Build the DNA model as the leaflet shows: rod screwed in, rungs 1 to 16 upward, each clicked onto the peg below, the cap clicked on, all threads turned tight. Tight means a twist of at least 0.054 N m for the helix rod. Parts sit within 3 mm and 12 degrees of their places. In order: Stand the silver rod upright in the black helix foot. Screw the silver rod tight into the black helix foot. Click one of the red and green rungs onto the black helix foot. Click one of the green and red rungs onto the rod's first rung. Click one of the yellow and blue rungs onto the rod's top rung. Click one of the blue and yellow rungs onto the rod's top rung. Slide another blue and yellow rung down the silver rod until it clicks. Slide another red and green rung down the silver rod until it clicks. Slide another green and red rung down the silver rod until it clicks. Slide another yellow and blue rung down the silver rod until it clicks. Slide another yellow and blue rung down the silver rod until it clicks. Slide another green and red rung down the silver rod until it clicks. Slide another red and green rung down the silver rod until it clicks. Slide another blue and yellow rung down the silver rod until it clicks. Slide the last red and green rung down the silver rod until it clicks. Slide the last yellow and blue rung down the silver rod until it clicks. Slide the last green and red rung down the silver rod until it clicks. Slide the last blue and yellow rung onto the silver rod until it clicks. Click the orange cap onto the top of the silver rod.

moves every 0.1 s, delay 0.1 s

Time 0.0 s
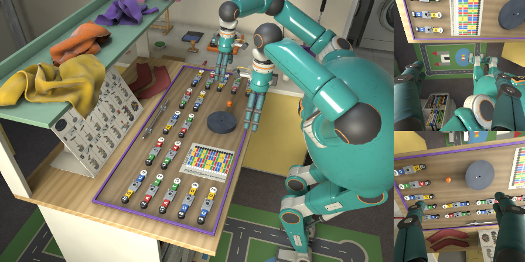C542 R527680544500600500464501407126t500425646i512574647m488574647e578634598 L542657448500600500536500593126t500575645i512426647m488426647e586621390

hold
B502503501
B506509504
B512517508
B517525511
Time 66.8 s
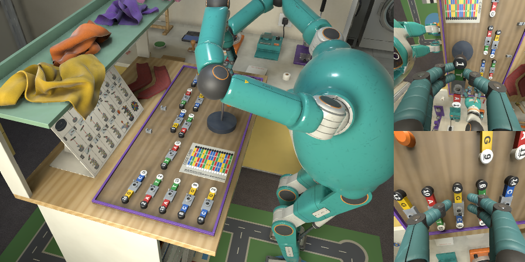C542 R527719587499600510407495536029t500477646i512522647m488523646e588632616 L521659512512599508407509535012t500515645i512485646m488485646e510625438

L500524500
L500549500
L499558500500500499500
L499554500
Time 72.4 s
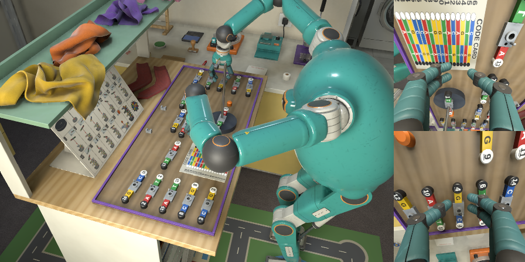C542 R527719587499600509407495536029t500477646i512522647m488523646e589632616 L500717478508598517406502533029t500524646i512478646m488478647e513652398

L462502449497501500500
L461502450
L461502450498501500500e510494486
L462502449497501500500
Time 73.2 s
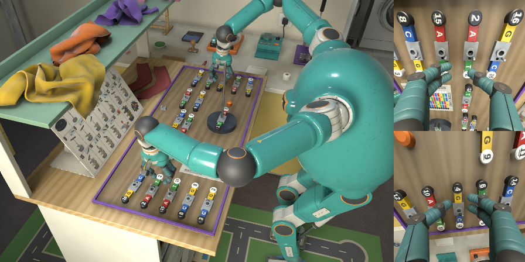C542 R527719587499600509407495536029t500477646i512522647m488523646e589632616 L466719433508599509407504535029t500524646i512478646m488478647e521650385

L477501471498501500500
L486501483
L494500493499500501500
hold
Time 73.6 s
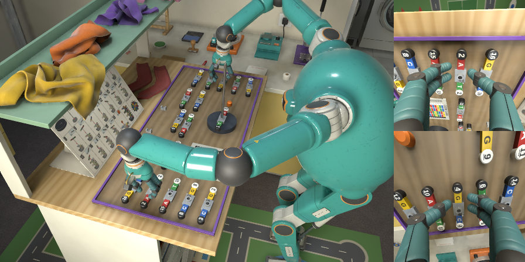C542 R527719587499600510407495536029t500477646i512522647m488523646e589632616 L457719422508599508407505536029t500524646i512478646m488478647e520652387

hold
hold
L500512501
L499522501
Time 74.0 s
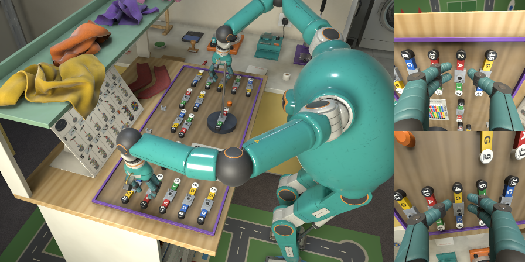C542 R527719587499600509407495536029t500477646i512522647m488523646e589632616 L457719421507599507407504536029t500524646i512478646m488478647e520652386

L500523500
L500516500t500495500i500504500m500504500
L500510500t500494500m500505500
L500506500t500494500i500504500m500505500
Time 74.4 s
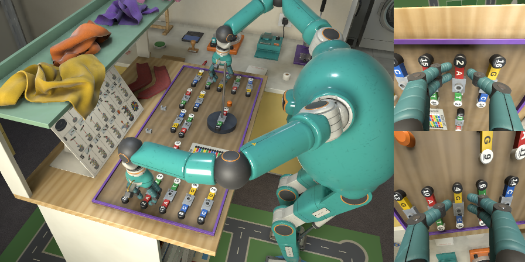C542 R527719587499600509407495536029t500477646i512522647m488523646e589632616 L457728421508599507407505536025t500521646i512479646m488479647e519655387

Lt500494500i500504500m500505500
Lt500494500i500504500m500505500
Lt500494500i500504500m500505500
Lt500497499i500501500m500501500
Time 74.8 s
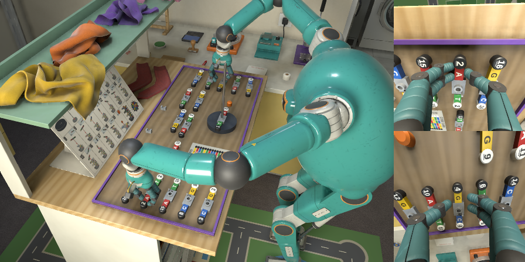C542 R527719587499600509407495536029t500477646i512522647m488523646e589632616 L457729422507599507407504536016t500516647i512483647m488484647e519656387

L501502500t500489495i500506498m500508497
Lt500481491i500513495m500514494
L501501500t500476487i500518492m500519491
L501497500t500477488m500518492
L501491501m500519492
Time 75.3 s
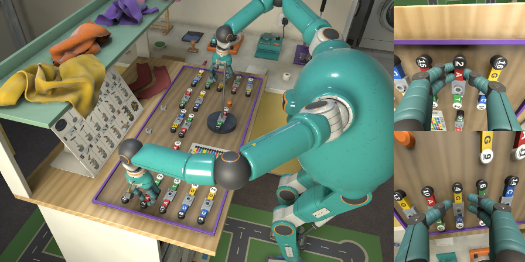C542 R527719587499600509407495536029t500477646i512522647m488523646e589632616 L457729422507599507407504536013t500514645i512485646m488485647e519656387

L502480504i500517493
L506473508500499500500
L514467518500497500500e505481495
L521464529500495500500
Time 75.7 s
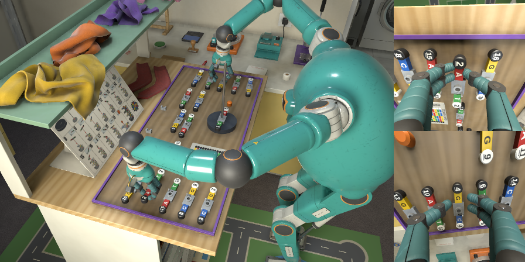C542 R527719587499600509407495536029t500477646i512522647m488523646e589632616 L458722423507599507406504535012t500514645i512485646m488485647e520653386

L527462534500494500500
L529463537500494499500
L530462538501491499500
L530462539503487499500
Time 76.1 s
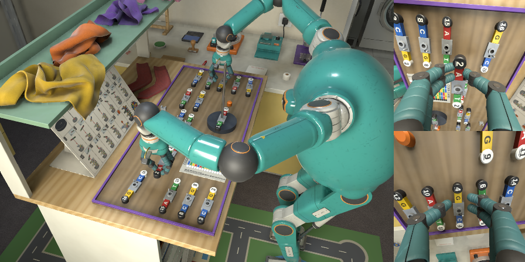C542 R527719587499600509407495536029t500477646i512522647m488523646e588632616 L468707436506600507404504528012t500514645i512485646m488485647e522645385

L530462538506480499500
L532462538508474499500
L533464538509474499500
L533466539508477499500e502484504
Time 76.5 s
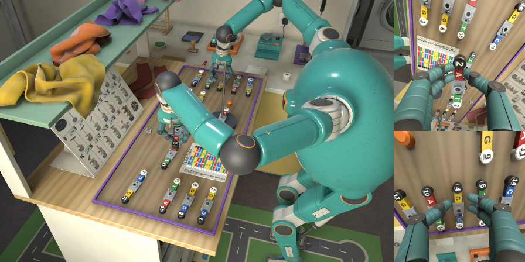C542 R527719587499600509407495536029t500477646i512522647m488523646e588632616 L481690453504599515400504504012t500514645i512485646m488485647e523639385

L534469540505484500500
L536471542503491500500
L537474542
R500500500 L537474543502498500500
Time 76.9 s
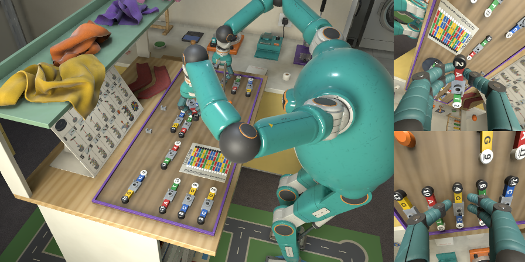C542 R527719587499600510407495536029t500477646i512522647m488523646e588631616 L498674473499597525403505475012t500514645i512485646m488485647e521633389

L538474542
L537474542501499500500
L537474542501499500500e492477541
L535476541501499499500
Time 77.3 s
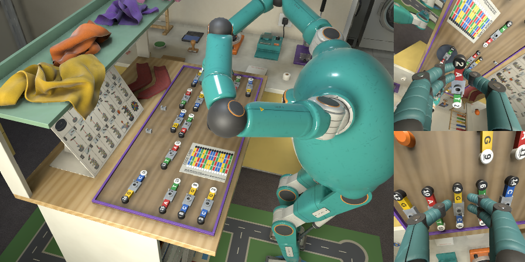C542 R527719587499600510407495536029t500477646i512522647m488523646e588631616 L515662492498596526404505473012t500514645i512485646m488485647e515626405

L528482536501499500500
L520490528501499500500
L510499518
L503503509
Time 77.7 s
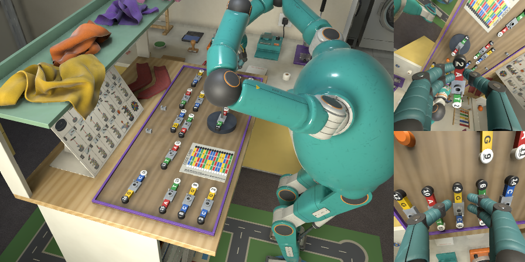C542 R527719587499600509407495536029t500477646i512522647m488523646e589632616 L528654508498596527404506471012t500514645i512485646m488485647e514618422

L499502503
L499501501
hold
hold
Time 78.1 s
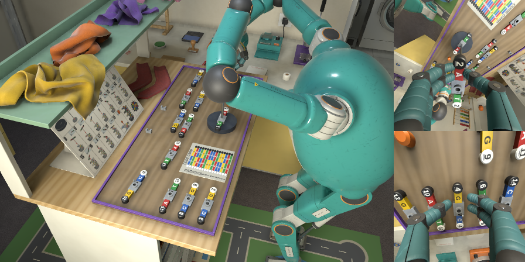C542 R527719587499600510407495536029t500477646i512522647m488523646e589632616 L529655510498596527404507471012t500514645i512485646m488485647e513618424

L500504500502500498500
L499508500503500496500
L498507502500500497500
L498502505496500498500
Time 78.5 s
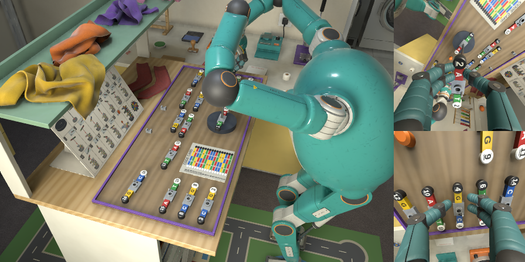C542 R527719587499600509407495536029t500477646i512522647m488523646e589632616 L528657510501596530405510471012t500514645i512485646m488485647e513620423

L499499505492501498500
L500500503489500497500
L500502502490500497500
L500504501493500498500t500478489m500520491
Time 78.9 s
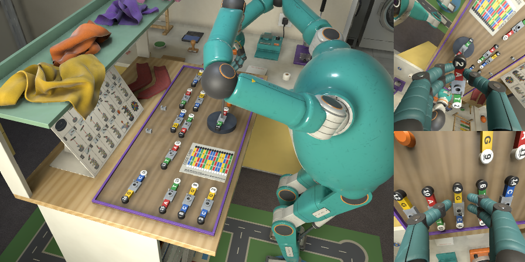C542 R527719587499600510407495536029t500477646i512522647m488523646e589632616 L528657512506598517405511470012t500514645i512485646m488485647e512619430

hold
L500501500499500500500
hold
hold
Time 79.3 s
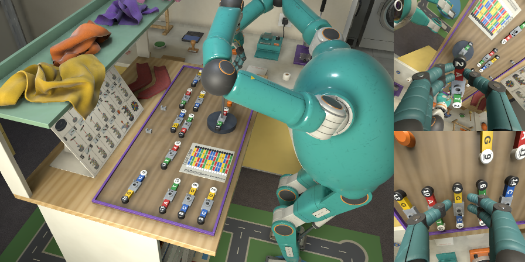C542 R527719587499600510407495536029t500477646i512522647m488523646e589632616 L528658512507599513405510470012t500514645i512485646m488485647e512619433

L500528500
L500556500499500501500
L499566500
L500564501
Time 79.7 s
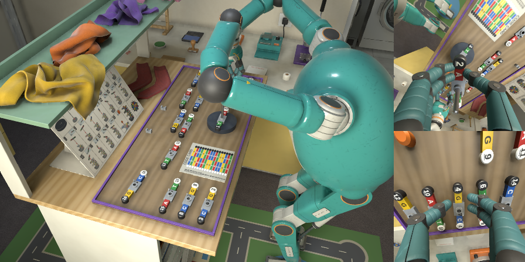C542 R527719587499600509407495536029t500477646i512522647m488523646e589632616 L528674512506599512405509470012t500514645i512485646m488485647e510624433

L501564500
L500564500e493530500
L500564500
L500559500
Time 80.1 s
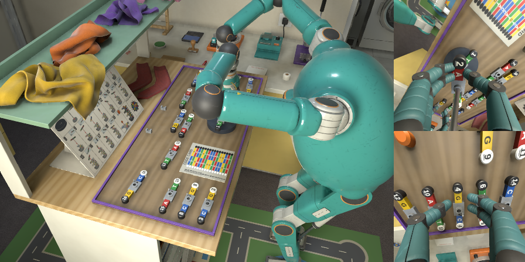C542 R527719587499600509407495536029t500477646i512522647m488523646e589632616 L528699512506599511405509470012t500514645i512485646m488485646e506638433

L500539500
L500518500t500483493i500513495m500515494
L500507500t500494498i500504499m500505498
L500505500t500501500i500499500m500499500
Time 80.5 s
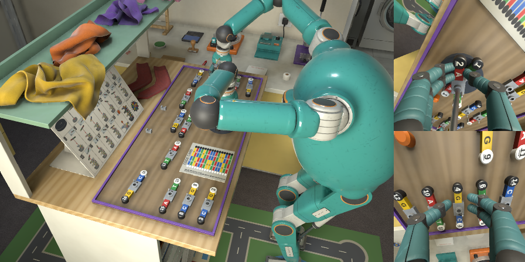C542 R527719587499600510407495536029t500477646i512522647m488523646e589632616 L529717512506599512405509470013t500515645i512485646m488485647e505648434

Lt500502500i500498500m500498500
Lt500503500i500497500m500497500
Lt500504500i500496500m500496500
Lt500507500i500494500m500495500
Lt500505500i500497500
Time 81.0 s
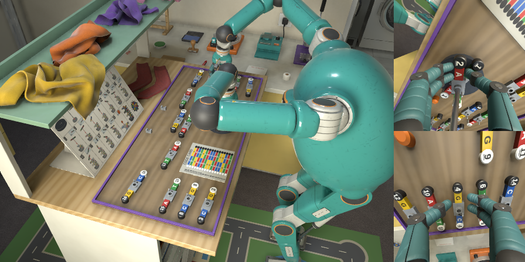C542 R527719587499600509407495536029t500477646i512522647m488523646e589632616 L529718512506599512405509470020t500518646i512481646m488481647e505649434

L500497500
L500489500
L503485505502501502500
L511490518508501508500
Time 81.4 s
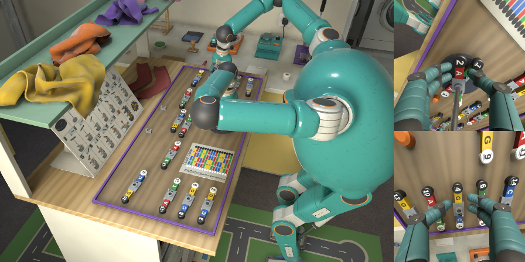C542 R527719587499600509407495536029t500477646i512522647m488523646e589632616 L529716512506599512405509470029t500523646i512478646m488478647e505648434

L514499525511500510500
L509506516507500506500
L502511505e500503505
L499514501
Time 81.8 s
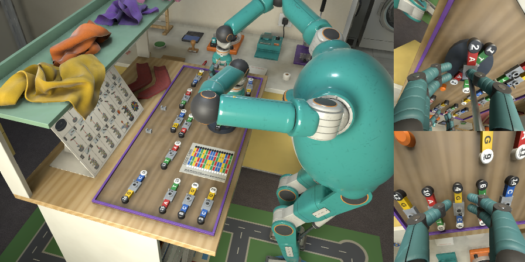C542 R527719587499600509407495536029t500477646i512522647m488523646e589632616 L533715520496597523404503471029t500523646i512478646m488478647e505647439

L500517502
L500516503t500503502
hold
L501515502499501497500t500504503
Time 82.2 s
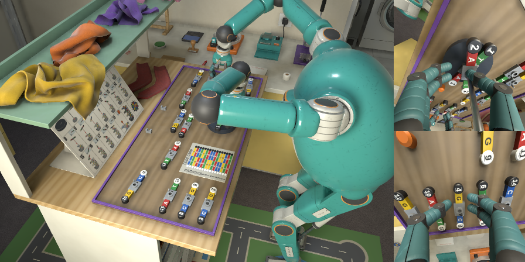C542 R528719587499600510407495536029t500477646i512522647m488523646e588632616 L532716520493597524405500470026t500521643i512478646m488478647e505647439

Lt500505504
L501510502t500506504
L502499501
L501492497t500506504
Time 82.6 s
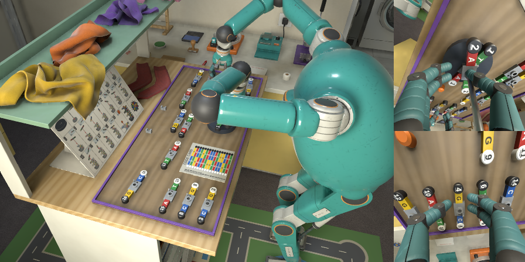C542 R528719587499600510407495536029t500477646i512522647m488523646e588632616 L532716520492597523405499470026t500521643i512478646m488478647e505647440

L498490492500502498500
L495492481499504498500t500499499
L491497465498508498500t500497498
L487500452498511498500t500497498
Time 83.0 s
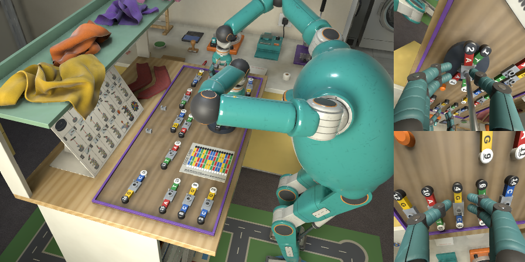C542 R527719588499600509407495536029t500477646i512522647m488523646e589632616 L532713517495597523404502473033t500527648i512478646m488478647e505645435

L485502444498512498500e511495438
L485503440497512498500e517493437
L485503440497511499500e523493438
L485504440498508499500
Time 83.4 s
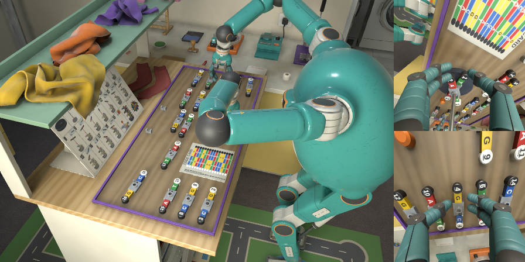C542 R527718587499600509407495536029t500477646i512522647m488523646e589632616 L525713492501598520401503490029t500524645i512478646m488478647e510643408

L485504439499506500500
L486505439499505500500
L485503440499504500500
L484504440499504500500
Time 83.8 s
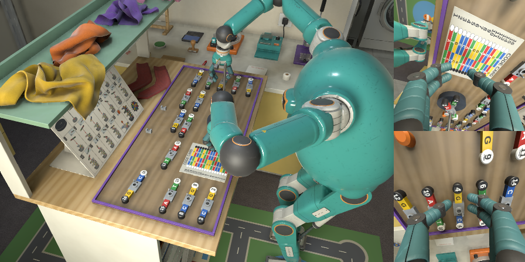C542 R527719587499600509407495536029t500477646i512522647m488523646e588631615 L518715465503598518400503501029t500524645i512478646m488478647e525640382

L484504440498506500500
L484504439498509499500
L485504440497512499500
L485504440496515500500
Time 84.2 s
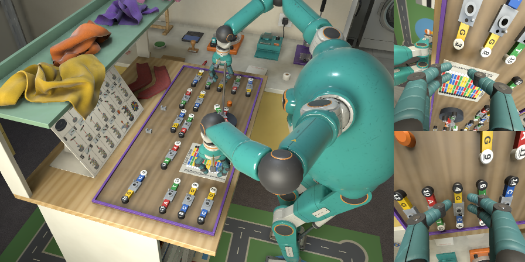C542 R527719587499600509407495536029t500477646i512522647m488523646e588631616 L511716438504599516401503510029t500524645i512478646m488478647e544635367

L485504442496516500500
L486504450496514500500
L490503463497510500500
L495502477498506500500
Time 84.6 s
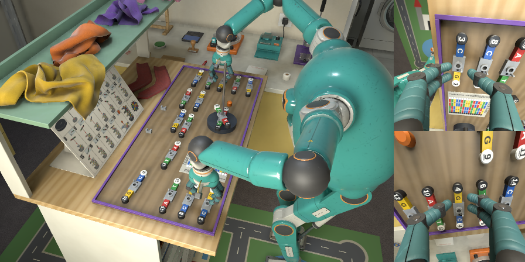C542 R527719587499600509407495536029t500477646i512522647m488523646e588631616 L504718413507599509405504531029t500524645i512478646m488478647e554632363

L498500491
L499500498499501500500
hold
hold
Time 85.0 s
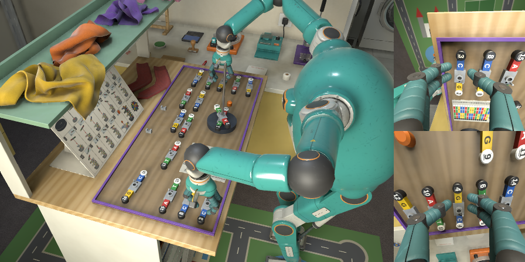C542 R527719587499600509407495536029t500477646i512522647m488523646e588631616 L503718406507599507407504536029t500524645i512478646m488478647e555631362

L500511501
L500522501
L500522500
L499516501t500496500i500504500m500505500
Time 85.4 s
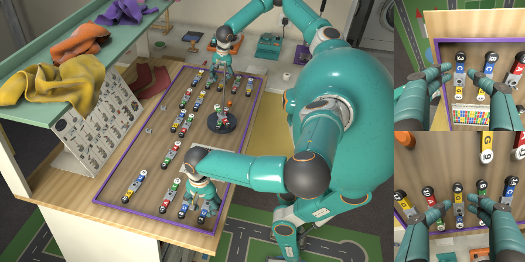C542 R527719587499600509407495536029t500477646i512522647m488523646e588631615 L503723407508599507407505536029t500524645i512478646m488478647e553633363

L500511500t500495500
L501506500t500495500i500504500m500506500
L500502500t500495500i500504500m500506500
Lt500495500i500504500m500506500
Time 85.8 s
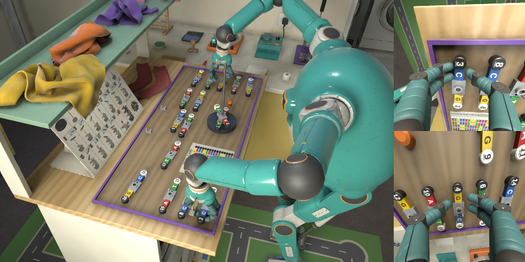C542 R527719587499600509407495536029t500477646i512522647m488523646e588631615 L503728407507599507407504536021t500519645i512481646m488482647e551634363

Lt500495500i500504500m500506500
Lt500499499i500505500m500501499
Lt500495498i500503499m500505498
Lt500486494i500508496m500511495
Lt500477490i500514494m500517493
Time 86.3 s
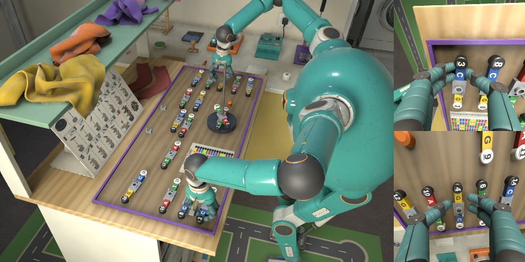C542 R527719587499600509407495536029t500477646i512522647m488523646e588631615 L503728407507600507407504536015t500518646i512486647m488486647e551634363

L501497500t500476488i500516493m500519492
L501490501t500477489
L501481504500498500500
L503473510500495500500
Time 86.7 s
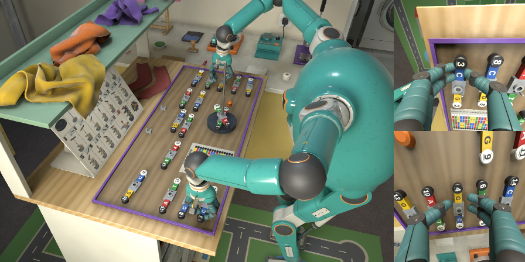C542 R527719587499600510407495536029t500477646i512522647m488523646e588631615 L503725407507599507407505536013t500516645i512486646m488486647e552633363

L506467522501490500500
L509464534501485500500
L511461542502481500500
L513461545502479499500
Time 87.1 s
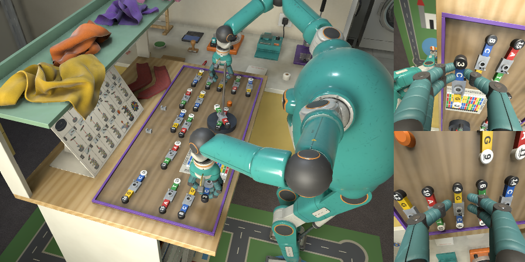C542 R527719587499600510407495536029t500477646i512522647m488523646e588631615 L506710419506599509402504518013t500516645i512486646m488486647e554631363

L514461546502476499500
L514461546503474500500
L513460546504471500500
L513461546505468500500
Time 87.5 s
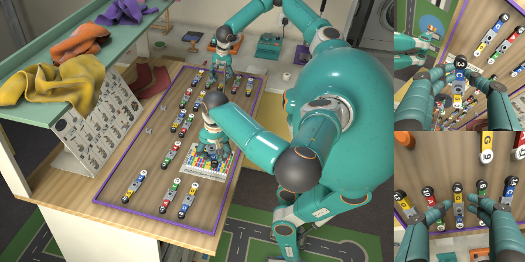C542 R527719587499600510407495536029t500477646i512522647m488523646e588631615 L512693439501599515402504481012t500515645i512486646m488486647e549631365

L514461546505466501500e474496518
L514461546505467502500e469493525
L515463548504470502500e463489535
L516467549503475501500
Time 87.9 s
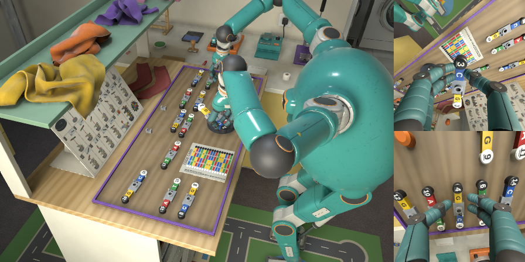C542 R527719587499600510407495536029t500477646i512522647m488523646e588631615 L518677457492598519419505442012t500515645i512486646m488486647e537629373

L517471552503483501500
L518475554502491501500
L519479555501495501500
L519480555501497501500e483477563
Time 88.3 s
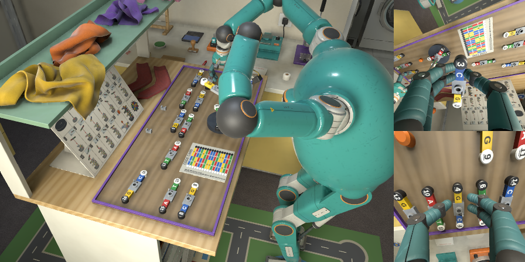C542 R527719587499600510407495536029t500477646i512522647m488523646e588631616 L525664480486597520437506423012t500515645i512486646m488486647e521622397

L520480555501498501500e492475561
L519481554502498501500
L514488545
L508494535501499501500
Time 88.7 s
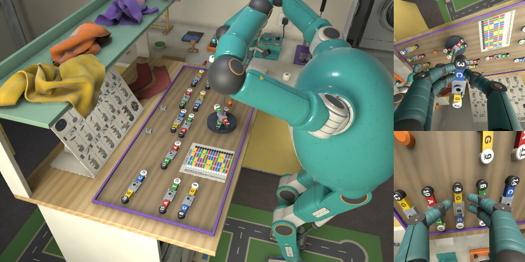C542 R527719587499600510407496536029t500477646i512522647m488523646e588631615 L535655507484597520440506420012t500515645i512486646m488486647e516612425

L501500520
L498503509
L498503503
hold
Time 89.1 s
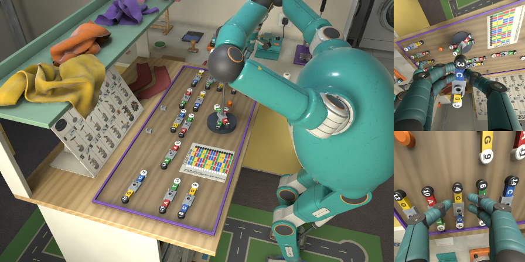C542 R527719587499600510407495536029t500477646i512522647m488523646e588631615 L536655515483597520441506420012t500515645i512486646m488486647e517610436

hold
L499504499503501500500
L498508498504501499500
L496507500502500498500
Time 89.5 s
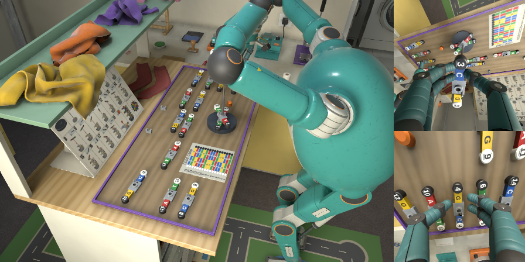C542 R527719587499600509407495536029t500477646i512522647m488523646e588631615 L535656515483596523440509421012t500515645i512486646m488486647e516611435

L495503503499500496500
L497500503495500493500
L498500502493500491500
L499502501494500492500
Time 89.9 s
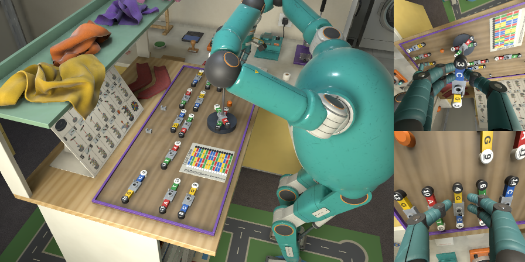C542 R527719587499600510407495536029t500477646i512522647m488523646e588631615 L534657515490597521441510420012t500515645i512486646m488486647e515614435

L499504500495500494500
hold
L500501500
hold
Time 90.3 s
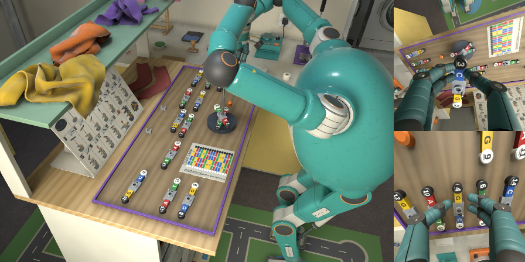C542 R527719587499600509407495536029t500477646i512522647m488523646e588631615 L534659516499599513441510420012t500515645i512486646m488486647e514615438

hold
L500526500
L500552500
L499562500
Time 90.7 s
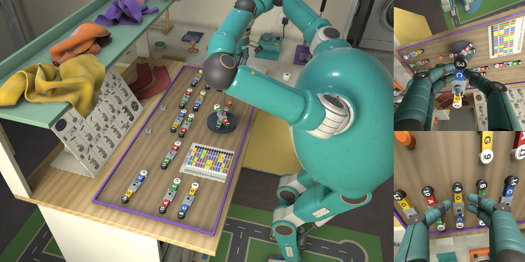C542 R527719587499600509407495536029t500477646i512522647m488523646e588631615 L534667516498599513441510419012t500515645i512486646m488486647e513617438

L500559500t500479490i500516493m500520491
L501559500
L501558501e494521503
L501551501e503492507
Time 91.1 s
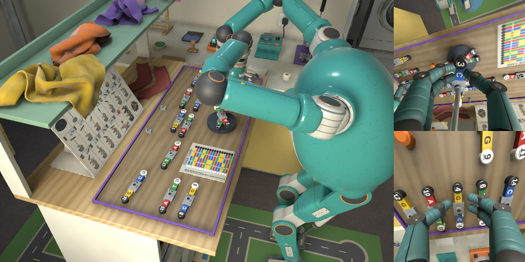C542 R527719587499600509407495536029t500477646i512522647m488523646e588631615 L534693516499599513442510419012t500516645i512486646m488486647e508631438

L501541500e512462513
L501536500e520451521
L500525499e518463520
L499513499t500482493i500513495m500516494e512479513
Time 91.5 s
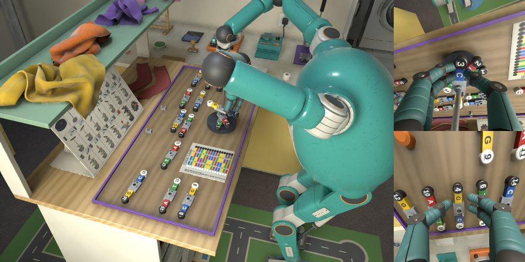C542 R527719587499600510407495536029t500477646i512522647m488523646e588631615 L535711516498599513441510420012t500516645i512486646m488487647e513620445

L499507499t500493497i500505498m500506498e506489506
L499504500t500501500i500499500m500499500e504494505
L500502500t500502500i500498500m500498500e502496502
Lt500503500i500497500m500497500
